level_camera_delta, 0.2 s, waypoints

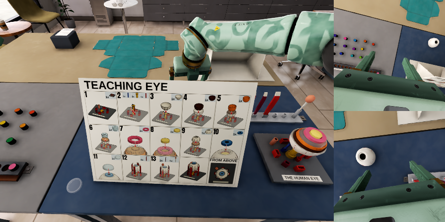R 78 364 481, -1 94 35, 99 -3 10, 108. L -424 148 353, 0 91 42, 100 2 -3, 77. Base. Camera 487, 0 74 67, 100 0 0

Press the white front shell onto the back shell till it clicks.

R495508495501498500500 L500500500 B500500500
